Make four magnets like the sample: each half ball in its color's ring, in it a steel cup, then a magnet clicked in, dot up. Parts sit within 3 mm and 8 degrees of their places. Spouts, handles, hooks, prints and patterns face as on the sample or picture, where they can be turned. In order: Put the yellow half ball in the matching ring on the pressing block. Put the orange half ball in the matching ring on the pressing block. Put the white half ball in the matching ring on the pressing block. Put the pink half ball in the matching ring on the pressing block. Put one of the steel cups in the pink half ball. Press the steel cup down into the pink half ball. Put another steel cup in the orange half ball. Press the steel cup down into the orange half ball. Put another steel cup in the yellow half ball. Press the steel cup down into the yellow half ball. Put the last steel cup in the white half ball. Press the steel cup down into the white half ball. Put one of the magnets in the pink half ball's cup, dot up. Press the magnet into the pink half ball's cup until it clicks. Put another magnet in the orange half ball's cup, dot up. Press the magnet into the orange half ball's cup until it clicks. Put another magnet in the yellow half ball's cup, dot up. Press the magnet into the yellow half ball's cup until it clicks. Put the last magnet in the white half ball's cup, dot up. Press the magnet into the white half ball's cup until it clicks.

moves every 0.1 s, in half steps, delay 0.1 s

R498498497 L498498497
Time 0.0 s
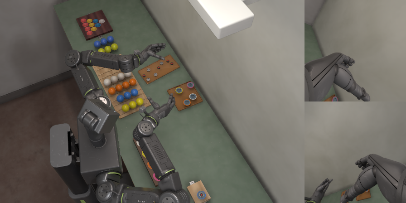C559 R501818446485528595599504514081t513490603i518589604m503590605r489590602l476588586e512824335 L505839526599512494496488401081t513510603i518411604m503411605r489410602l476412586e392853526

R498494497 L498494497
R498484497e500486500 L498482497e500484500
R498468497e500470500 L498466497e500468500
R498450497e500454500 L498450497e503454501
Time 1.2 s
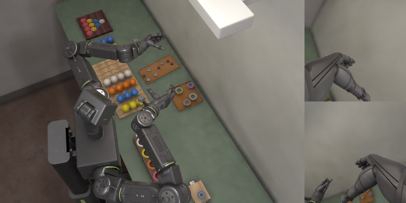C559 R501798446485528595599504514081t513490603i518589604m503590605r489590602l476588586e512806335 L505819526599512494496488401081t513510603i518411604m503411605r489410602l476412586e393835526

R498446497e500446500 L498444497e500444500
R498450497e503448501 L498450497e497446499
R498462497e503456501 L498462497e496452498
hold
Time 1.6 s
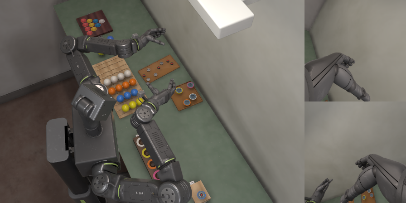C559 R501790446485528595599504514081t513490603i518589604m503590605r489590602l476588586e512798335 L505810526599512494496488401081t513510603i518411604m503411605r489410602l476412586e393826526

L498490497
hold
hold
hold
B497502497
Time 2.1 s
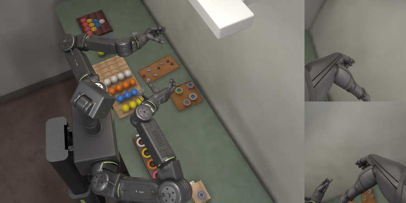C559 R501788446485528595599504514081t513490603i518589604m503590605r489590602l476588586e512794334 L505809526599512494496488401081t513510603i518411604m503411605r489410602l476412586e392823526

B490507490
B482514480
B473521470
B466527462
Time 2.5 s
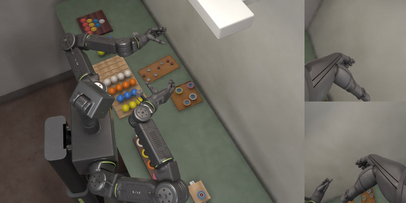C559 R499788445488528595599505511081t513490603i518589604m503590605r489590602l476588586e506794334 L505809525599513491493488401081t513510603i518411604m503411605r489410602l476412586e391823528

B459533456
B454537450
R499500503 B451541445
B449543442
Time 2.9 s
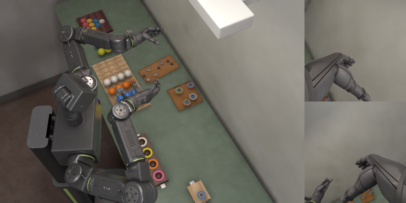C559 R483788446500528596600504498081t513490603i518589604m503590605r489590602l476588586e477794335 L500808524597512479480488403081t513510603i518411604m503411605r489410602l476412586e389823542

B448543441
B448542442
B450541444
B453539448
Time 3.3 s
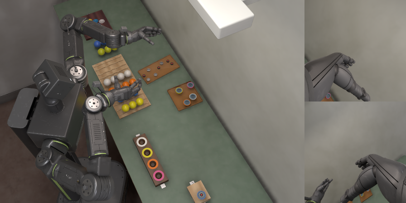C559 R465788450517528595598504481081t513490603i518589604m503590605r489590602l476588586e440794341 L496809524592512462463488408081t513510603i518411604m503411605r489410602l476412586e389823560

B458534453
B464529460
B471523468
B479517477
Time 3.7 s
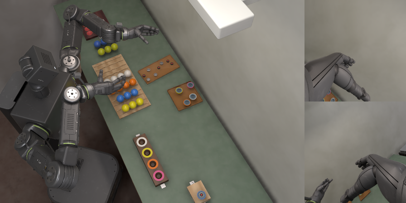C559 R451788456531528591594504467081t513490603i518589604m503590605r489590602l476588586e411794351 L491809525585512449451488414081t513510603i518411604m503411605r489410602l476412586e392823575

B488509486
B495503495
hold
hold
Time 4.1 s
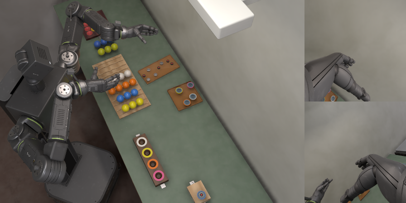C559 R446788458535528589593504463081t513490603i518589604m503590605r489590602l476588586e401794354 L490808525583512445447488416081t513510603i518411604m503411605r489410602l476412586e393823580

hold
hold
hold
hold
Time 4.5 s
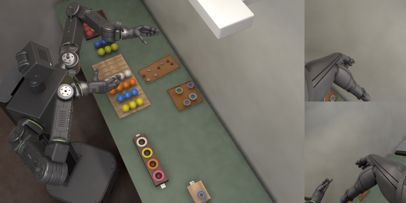C559 R447788457535528590593505463081t513490603i518589604m503590605r489590602l476588586e401794355 L491809524583512445447488416081t513510603i518411604m503411605r489410602l476412586e393823580

hold
hold
hold
hold
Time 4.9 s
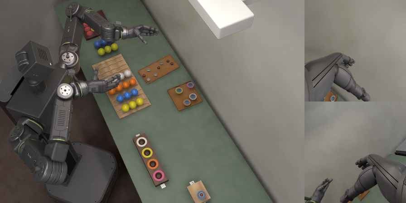C559 R447788457535528590593504463081t513490603i518589604m503590605r489590602l476588586e401794355 L491809524583512446447488416081t513510603i518411604m503411605r489410602l476412586e393823580

hold
hold
Li499500500m500508500r500503501
Li497500500m500529494r500520500l501510505
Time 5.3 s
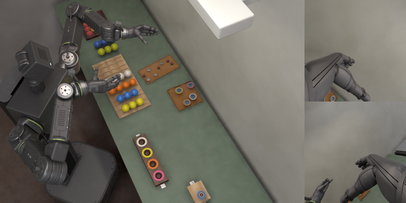C559 R447788457535528590593504463081t513490603i518589604m503590605r489590602l476588586e401794355 L491809525583512446447488416081t513510603i518411604m503411605r489410602l476412586e393823580

Li496500500m501547476r501549484l504536503
Li496500500m502542464r502551462l506553484
Lm502524467r502534457l505543462
Ll502519462
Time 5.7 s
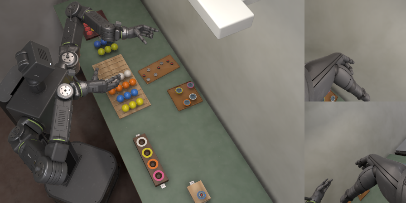C559 R447788457535528590593504463081t513490603i518589604m503590605r489590602l476588586e401794355 L491809524583512446447488416065t513510603i514411604m504456584r490456588l480448589e393823580

Lm500502493r501501490l501503480
Lm500500495r500500498
L498498497r500499496l500500497
L499500488494504502500r500499497
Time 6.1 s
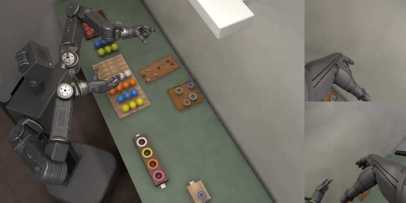C559 R447788457535528590593504463081t513490603i518589604m503590605r489590602l476588586e401794355 L491809525583512446447488416060t513511603i513412604m505464565r492467559l482468553e393823580

L504500471483512504500r500499497e515492497
L512502443466522511500r500500499e529490500
L517506411445534518500e550486492
L520506380421544529500e568490493
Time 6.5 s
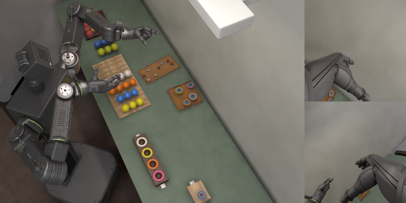C559 R447788457535528590593504463081t513490603i518589604m503590605r489590602l476588586e401794355 L492809521580510441443480420061t513511603i513412604m505463562r492466556l482468550e395822580

L518502355396552542500e584490484
L511494338371558559500e596500478
L504480331346560576500e603516474
L499462341322560597500e606540467
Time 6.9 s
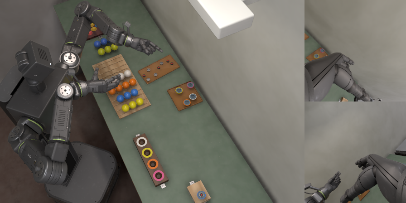C559 R447788457535528590593504463081t513490603i518589604m503590605r489590602l476588586e401794355 L495809499562488422435436458061t513511603i513412604m505463562r492466556l482468550e407820578

L506444370302558618500e605562463
Re500500500 L522430415285558639500e596590459
L540428466275558650500e583616451
L565446524272554652500
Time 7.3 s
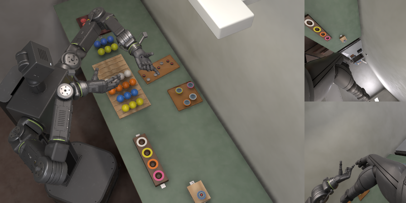C559 R447788457535528590593504463081t513490603i518589604m503590605r489590602l476588586e401794355 L496801477559446439486419557061t513511603i513412604m505463562r492466556l482468550e424828573

L593484584271544651500
L620542638272530648500
L634618680276514647500e478676442
L630696702282498645500e451666446
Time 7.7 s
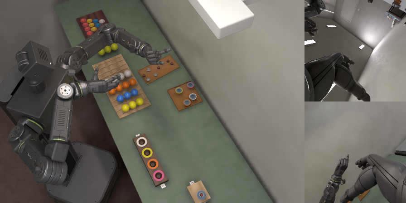C559 R447788457535528590593504463081t513490603i518589604m503590605r489590602l476588586e401794355 L510796486592464484531540586061t513511603i513412604m505463562r492466556l482468550e432850565

L603766706294482642500e428652447
L559812690311470635500
L507830664330462627500
L462822632351458615500
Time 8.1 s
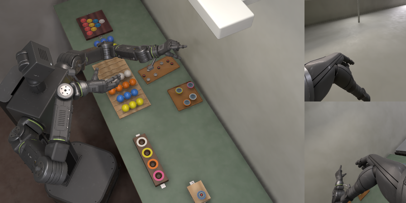C559 R447788457535528590593504463081t513490603i518589604m503590605r489590602l476588586e401794355 L528832518594531490468595494061t513511603i513412604m505463562r492466556l482468550e422875557

L429790599374458603500e405572463
L413744571397460587500e415554471
L413690547421466568500e432536478
L428634529443474551500
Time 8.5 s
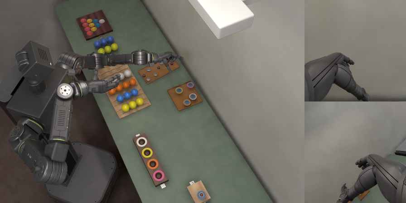C559 R447788457535528590593504463081t513490603i518589604m503590605r489590602l476588586e401794355 L520881536569565469437534431061t513511603i513412604m505463562r492466556l482468550e407888551

L451582516466482532500
L473540506484490518500
L487516502
hold
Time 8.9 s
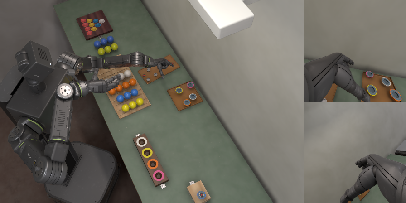C559 R447788457535528590593504463081t513490603i518589604m503590605r489590602l476588586e401794355 L511898540558570459442501419061t513511603i513412604m505463562r492466556l482468550e400891549

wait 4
L496496498
hold
L496496498
L496496498
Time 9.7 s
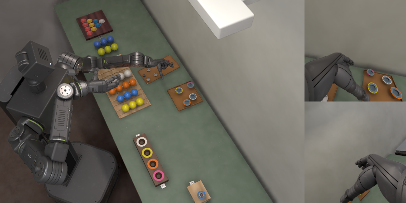C559 R447788457535528590593504463081t513490603i518589604m503590605r489590602l476588586e401794355 L510899540557571459442499418061t513511603i513412604m505463562r492466556l482468550e400891549

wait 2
L503512493t500498501i500502501
L509532489t500493501i500507501
L519556482t500488501i500512501
L528572476t500488501i500507500
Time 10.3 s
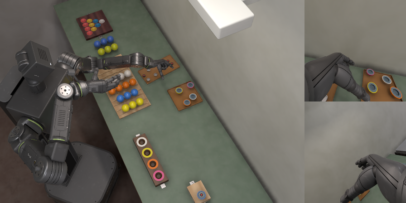C559 R447788457535528590593504463081t513490603i518589604m503590605r489590602l476588586e401794355 L511901539557571459442499418058t513509604i513415605m505463562r492466556l482468550e400892548

L531580474i500504500
L528580474t500496499i500502500
L523568477t500503499i500506500e517516469
L516550482t500487500i501521498m500500498r500500498l500499498e515510475
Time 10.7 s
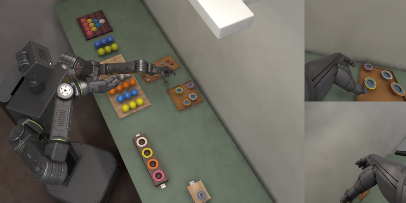C559 R447788457535528590593504463081t513490603i518589604m503590605r489590602l476588586e401794355 L516913536557571459442499418041t513496605i513424606m505463562r492466556l482468550e403895542

L509530489t500500499i500501500m500501500r500500499l501500500e510506486
Lt501485499i501510500m500500499r500500499l500500499e506502491
Lt500505499i500489500m500500501r500500501l500500501
Ll500500501
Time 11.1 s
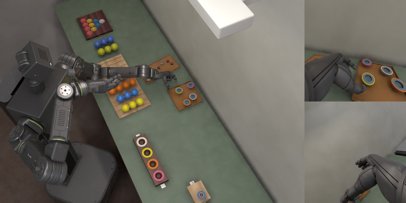C559 R447788457535528590593504463081t513490603i518589604m503590605r489590602l476588586e401794355 L518920533557571459442499418031t513491605i513433606m505464562r492466554l482467549e404897539

Li499490500
L497498499
L499498498
L509500492
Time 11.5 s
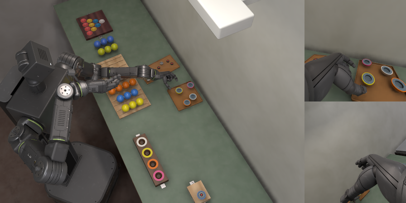C559 R447788457535528590593504463081t513490603i518589604m503590605r489590602l476588586e401794355 L518920533557571459442499418039t513495604i513425606m505463562r492466555l482467550e404897539

L520502484
L535506474
L544510468
L537520473
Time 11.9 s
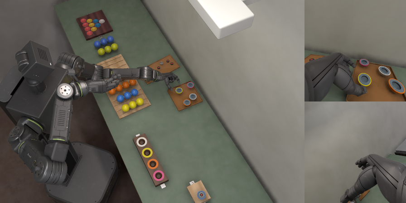C559 R447788457535528590593504463081t513490603i518589604m503590605r489590602l476588586e401794355 L522921531557571459442499418039t513495604i513425606m505463562r492466555l482467550e407897537

L523528480
L510528490
L502526496
L499520498
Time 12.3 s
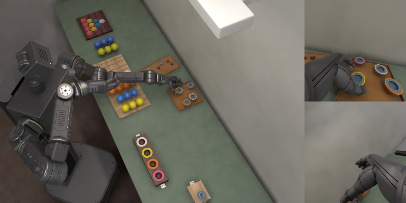C559 R447788457535528590593504463081t513490603i518589604m503590605r489590602l476588586e401794355 L527925528557571459442499418039t513495604i513425606m505463562r492466555l482467550e412898533

L497516499
hold
hold
hold
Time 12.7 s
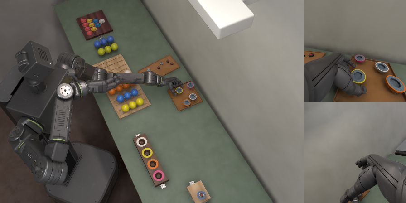C559 R447788457535528590593504463081t513490603i518589604m503590605r489590602l476588586e401794355 L527928528557571459442499419039t513495604i513425606m505463562r492466555l482467550e412898532

Lt500496500i500501500
Lt500494500i500503500
hold
Lt500496500i500503500
Lt500496500i500503500
Lt500496500i500503500
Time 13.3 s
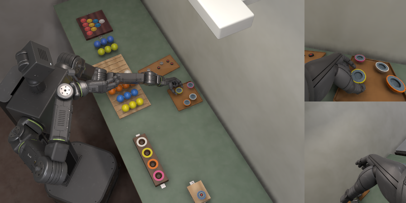C559 R447788457535528590593504463081t513490603i518589604m503590605r489590602l476588586e401794355 L527928528557571459442499418032t513490604i513428606m505463562r492466555l482467550e412898532

Li500504500
Lt500497500i500504500
Lt500497500i500504500
Lt500496500i500505500
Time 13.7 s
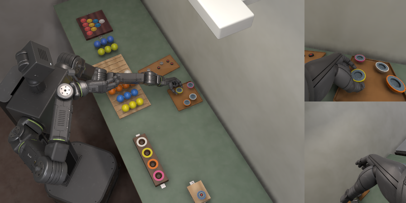C559 R447788457535528590593504463081t513490603i518589604m503590605r489590602l476588586e401794355 L527928528557571459442499418025t513486604i513433606m505463562r492466555l482467550e412898532

Li500505500
Lt500499500i500502500
Lt500497499i500504499m500500499r500500499l500500499
Lt500495499i500505499m500500497r500500498l500500498
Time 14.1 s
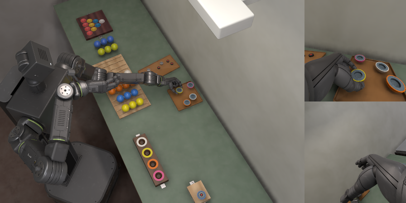C559 R447788457535528590593504463081t513490603i518589604m503590605r489590602l476588586e401794355 L527928528557571459442499418024t513485605i513435606m505463562r492466555l482467550e412898532

hold
Lr500500498l500500498
Lm500500498l500499498
Lr500499498
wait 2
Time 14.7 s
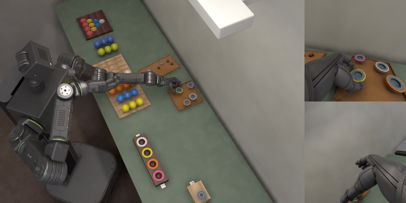C559 R447788457535528590593504463081t513490603i518589604m503590605r489590602l476588586e401794355 L527928528557571459442499418023t513485604i512435605m505463558r492465552l482466547e412898532

L497494499
L497486499
L497466499e503496512
L496446493e502492518
L486428473499508498500
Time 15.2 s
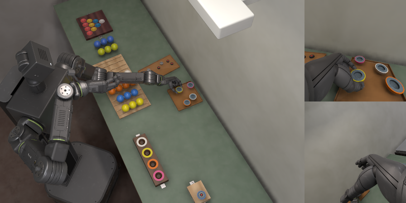C559 R447788457535528590593504463081t513490603i518589604m503590605r489590602l476588586e401794355 L527925528557571459442499418023t513485604i512435605m505463558r492465552l482466547e412898532

L474422448499514498500
L456438414501522497500
L445464387501528497500
L437484371501532497500
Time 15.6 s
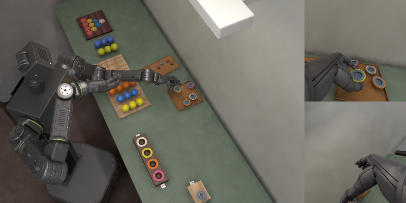C559 R447788457535528590593504463081t513490603i518589604m503590605r489590602l476588586e401794355 L522914519555571455436500423023t513485604i512435605m505463558r492465552l482466547e410897535

L434496364499536498500e469512490
L433500362499538498500e472510490
L433502362499540498500e477508491
L433502362501542497500e482508488
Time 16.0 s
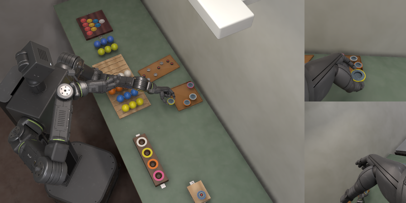C559 R447788457535528590593504463081t513490603i518589604m503590605r489590602l476588586e401794355 L512914498546570446423501436023t513485604i512435605m505463558r492465552l482466547e405900533

L435502361501542497500e488508486
L435502361499542498500e493508483
L435502361499542498500e498508479
L435502361499542498500e503508476
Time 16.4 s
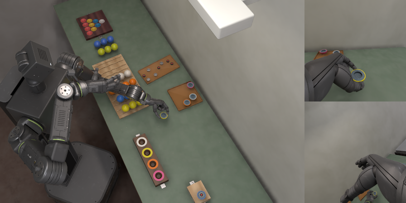C559 R447788457535528590593504463081t513490603i518589604m503590605r489590602l476588586e401794355 L502914476534570437411502455023t513485604i512435605m505463558r492465552l482466547e402901530

L433502359501540497500e508510468
L433502359499538496500e510512462
L435502361498536497500e510512454
L436504367499532498500e508512448
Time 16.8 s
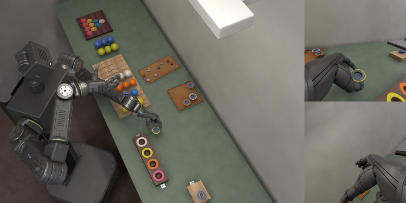C559 R447788457535528590593504463081t513490603i518589604m503590605r489590602l476588586e401794355 L492915453521570431403504474023t513485604i512435605m505463558r492465552l482466547e403903526

L441508378499528498500
L450520398499522498500
L463532424499516498500
L476540454
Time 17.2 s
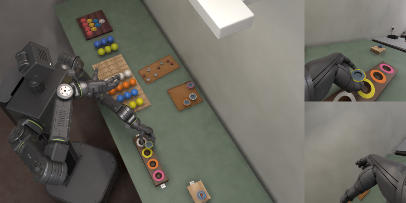C559 R447788457535528590593504463081t513490603i518589604m503590605r489590602l476588586e401794355 L483917435512569429401505488023t513485604i512435605m505463558r492465552l482466547e403905517

L486540476
L492528491500502500500
hold
L497506499
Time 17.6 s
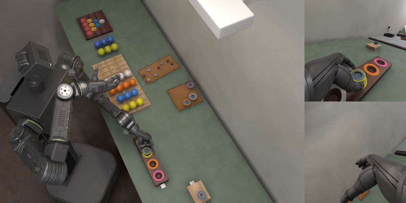C559 R447788457535528590593504463081t513490603i518589604m503590605r489590602l476588586e401794355 L481922430510569428401505491023t513485604i512435605m505463558r492465552l482466547e402905514

hold
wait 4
L499498503
hold
hold
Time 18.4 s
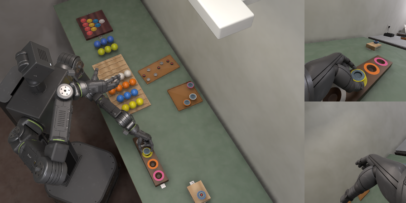C559 R447788457535528590593504463081t513490603i518589604m503590605r489590602l476588586e401794355 L481923430509569428400505491023t513485604i512435605m505463558r492465552l482466547e401905514

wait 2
L498504501
L498508501
L498510501
L498508501
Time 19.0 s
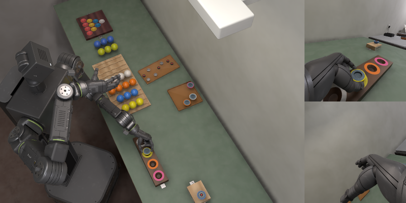C559 R447788457535528590593504463081t513490603i518589604m503590605r489590602l476588586e401794355 L481924430509569428400505491023t513485604i512435605m505463558r492465552l482466547e401905514

L498506501
Lt499497500i501503500
Lt499499500i500501500
Lt500501500i500499500
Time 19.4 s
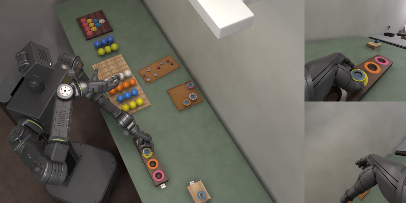C559 R447788457535528590593504463081t513490603i518589604m503590605r489590602l476588586e401794355 L481925430510569428400505491023t513484604i512435605m505463558r492465552l482466547e401905514

Lt500502500
Lt500502500i500498500
Lt499503500i500498500
Lt499507500i500495500m500500501r500500501l500500501
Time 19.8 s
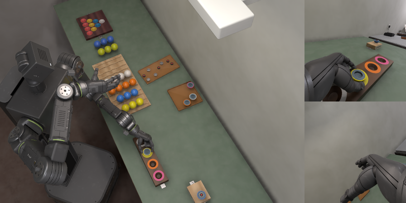C559 R447788457535528590593504463081t513490603i518589604m503590605r489590602l476588586e401794355 L481925430509569428400505491025t514486604i512434605m505463558r492465552l482466547e401905514

Lt499512500i500493500m500500502r500500502
Lt499512500m500500503r500501502l501501502
Lt498511500m500500503r500501502l501501502
Lt498507499r500500502
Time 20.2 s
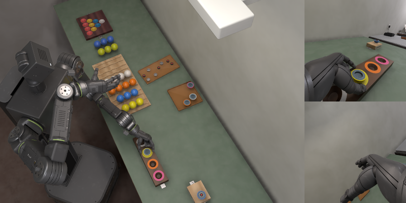C559 R447788457535528590593504463081t513490603i518589604m503590605r489590602l476588586e401794355 L481925430509569428400505491037t514494605i512427605m505463560r492466553l482467548e401905514

Lt499501500l500500501
Lt500497500m500500501r500500501l500500501
Lt500496500
hold
Lt500498500
hold
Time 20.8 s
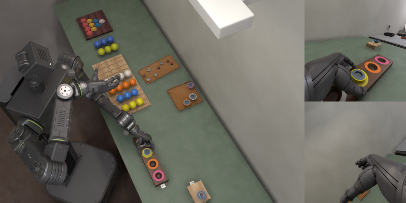C559 R447788457535528590593504463081t513490603i518589604m503590605r489590602l476588586e401794355 L481925430509569428400505491040t512497604i512426605m505463562r492466555l482467550e401905514

hold
L498482501
L501468502
L514466510
L530476519
L537492523
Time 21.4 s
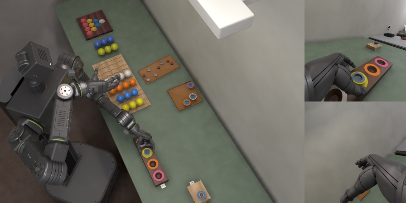C559 R447788457535528590593504463081t513490603i518589604m503590605r489590602l476588586e401794355 L481921431510569428400505491039t512496604i512426605m505463562r492466555l482467550e402905514

L535504522
L523508516
L511510509
hold
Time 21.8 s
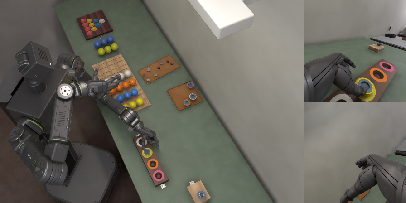C559 R447788457535528590593504463081t513490603i518589604m503590605r489590602l476588586e401794355 L487921434509569428400505491039t512496604i512426605m505463562r492466555l482467550e406904516

hold
hold
hold
hold
